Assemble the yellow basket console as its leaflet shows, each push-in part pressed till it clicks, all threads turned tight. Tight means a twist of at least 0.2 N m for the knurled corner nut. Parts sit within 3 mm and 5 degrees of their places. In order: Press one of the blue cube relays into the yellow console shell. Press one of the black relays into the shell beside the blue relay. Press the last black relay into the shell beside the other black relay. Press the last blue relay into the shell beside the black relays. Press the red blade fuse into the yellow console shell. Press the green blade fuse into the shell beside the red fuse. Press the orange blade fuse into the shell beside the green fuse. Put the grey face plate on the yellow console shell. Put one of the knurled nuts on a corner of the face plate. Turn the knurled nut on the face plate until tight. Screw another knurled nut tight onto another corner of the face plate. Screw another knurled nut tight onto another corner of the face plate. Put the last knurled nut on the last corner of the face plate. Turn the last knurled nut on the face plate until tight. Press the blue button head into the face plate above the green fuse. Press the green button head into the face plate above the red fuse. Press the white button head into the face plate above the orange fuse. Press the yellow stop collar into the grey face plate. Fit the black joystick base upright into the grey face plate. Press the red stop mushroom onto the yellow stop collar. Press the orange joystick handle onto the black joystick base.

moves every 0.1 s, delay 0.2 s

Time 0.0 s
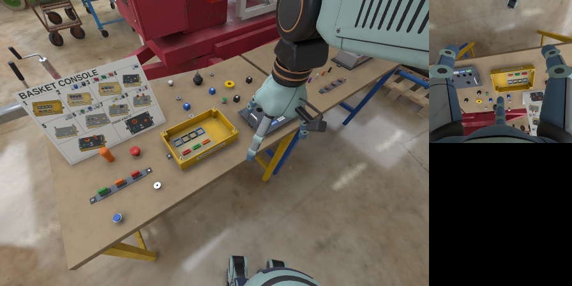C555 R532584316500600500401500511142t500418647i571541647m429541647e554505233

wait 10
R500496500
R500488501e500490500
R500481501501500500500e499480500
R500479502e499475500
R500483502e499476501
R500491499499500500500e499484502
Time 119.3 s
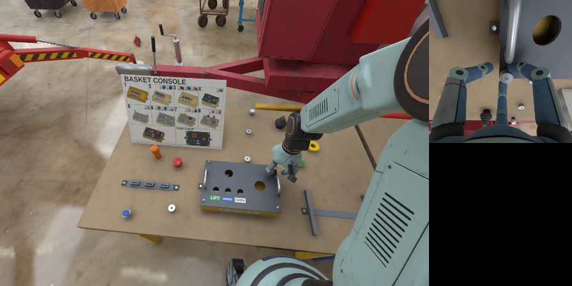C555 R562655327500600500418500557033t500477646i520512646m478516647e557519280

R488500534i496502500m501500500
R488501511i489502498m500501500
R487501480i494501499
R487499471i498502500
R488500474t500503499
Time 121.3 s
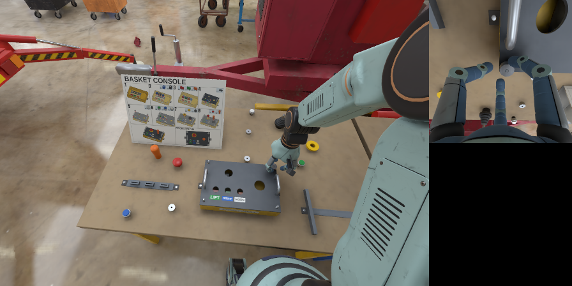C555 R560655334500600500418500557037t500476646i532509648m480511647e556522284

R485499469i498501499
R486500471t500504499i500501500
R499499486t500507498
R517500495
R526500498t500501500
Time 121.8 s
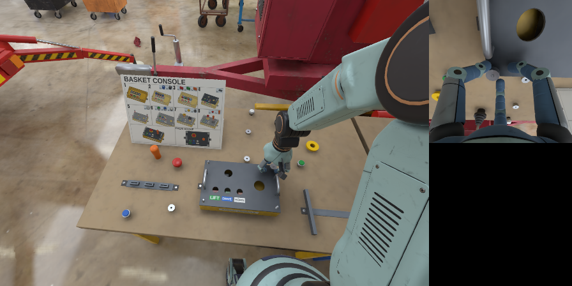C555 R553655329501600501418500557032t500475647i520512646m479511646e553520281

R526500500m499496500
R513501508t500499500m499489500
R498501519t500499500m502491499
R490500530m500496500
R488500534m500499500
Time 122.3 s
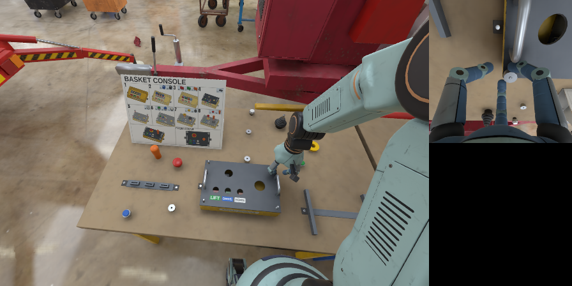C555 R562655329500600500418500557032t500477646i521511647m480514647e557520281

R486500512i486514500m500501500
R485501485i481510498
R485500471i495501499
R487500471i500499500
R497500481t500508498
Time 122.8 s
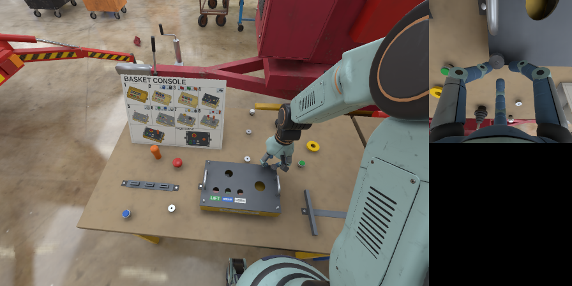C556 R556655334501600501417500556033t500474647i520513647m480511646e554522283

R515500493
R526500499t500501500
R526500501m499496500
R514500509m494487501
R500500517m496484500
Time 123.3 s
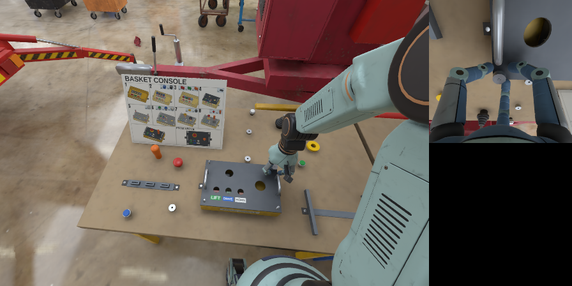C555 R559655327500600500417500556034t500477646i520512646m487526646e556519280

R491500520i499500500m498492499
R489501518i495501499m499497500
R492501504i490504499m500499500
R497501487500497500500i492501498m500501500
R499499487500483500500i497501499
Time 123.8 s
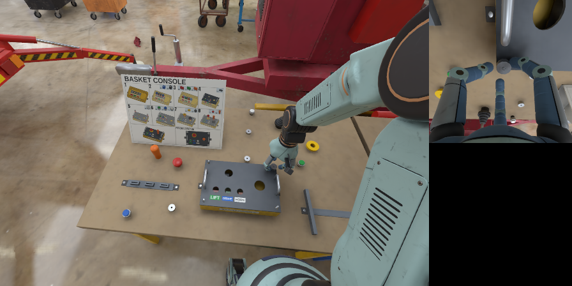C555 R559655334500600500418500557033t500477646i526511648m479510646e556522284

R499499495500468500500t500505500i496497500m505498500
R500500500500460500500
R500501501500462500500t500505500
R500500500500476500500t500499500i500499500m505498500
Rt500499500m505498500
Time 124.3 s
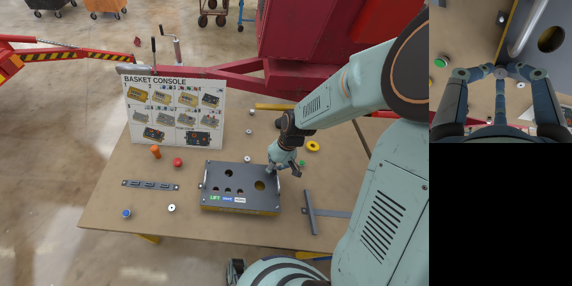C555 R558655330500600500402500519024t500480647i517510647m482510647e555520282

Rt500505498i494496497m506497497
Rt500514494i484491491m515492491
Rt500518491i478488487m520489486
Rt500515493i481489489m519490489
R500500499500501500500t500516492i479487487m521489487
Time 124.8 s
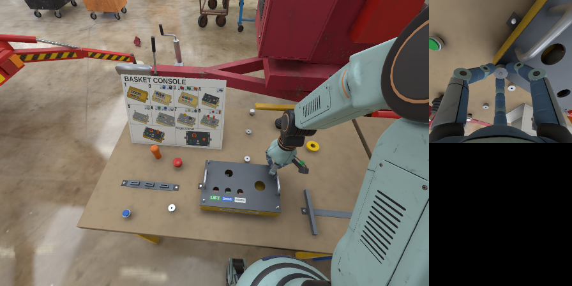C555 R558655330500600500400500498020t500482646i516509646m485508647e555520282

R500499499500509500500t500517491i477486486m522489486
R500499499500517500500t500519490i475485484m524488484
R500500499500520500500t500520490i474486483m525487483
R500499499500521500500i472487482m523486483
R499499499500522500500t500520489m522484484
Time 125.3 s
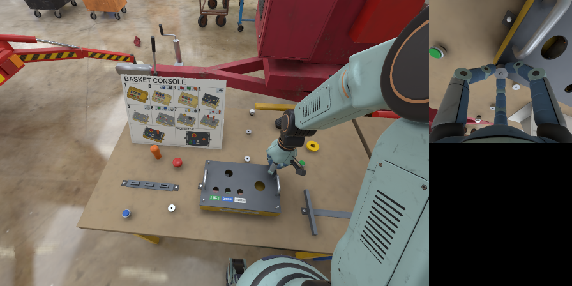C555 R558655330500600500401500514018t500483646i517508646m487509646e555520282

R499500499500522501500i470490482m520483484
R499499499500522501500
R500499500500521500500i470494483m520480484
R500499500500521500500i470496483m519478483
R499499500500522500500
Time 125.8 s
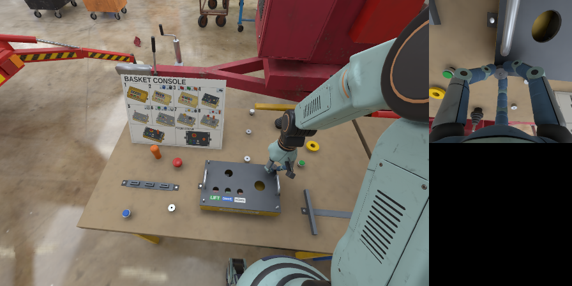C555 R558655330500600500414500552018t500483646i517503645m489512646e555521282

R499499501500522500500i469500483m517475483
R499499501500521500500m516473483
R500499501500516500500i468503484m515472484
R500499501500510500500t501520489i468504484m514471483
R500500500500500500500
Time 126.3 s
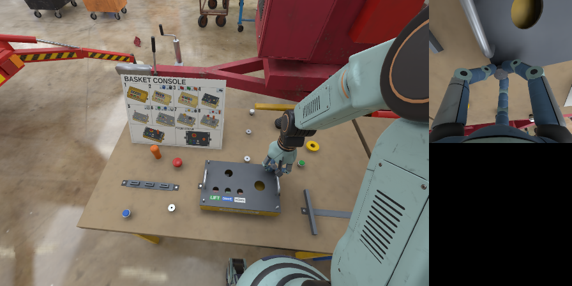C555 R558655330500600500440500580018t500483646i517501645m490514645e555521282

Rt501520489i467506484m513469483
hold
Rt501519489i467506484m513468482
Rt501520489i468506484
Rt501518490i470502485m516472483
Rt500508496i486501495m508486494
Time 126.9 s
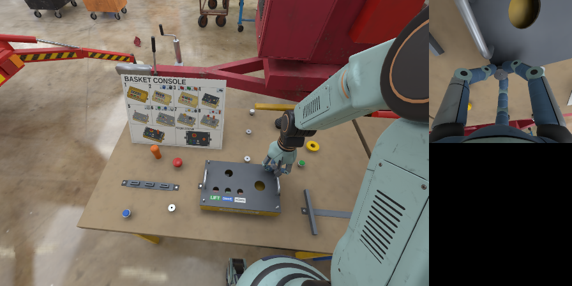C555 R558655330500600500440500580018t500484645i517502645m489514646e555521282

R500499501t500499500i501500500m500501500
Rt500497500i502502500m498501500
Rt500496500i503503500m495502500
Rt500492500i506508500m490502500
Rt500492501i506509501m490500501
Rt500495501i503509501m492498501
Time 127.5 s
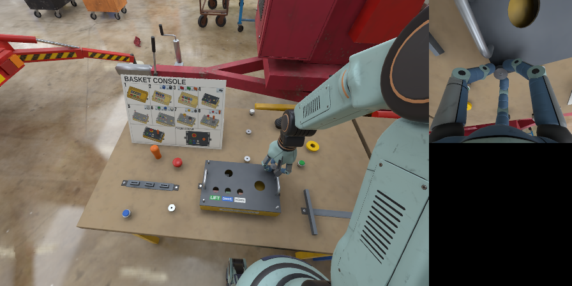C555 R558655330500600500441500581024t500480646i520502645m487516646e555520282

Ri500505501
Rt500497500i501504500m496500500
R499491502
R498480506500501500500i502502500
R495480520500509500500
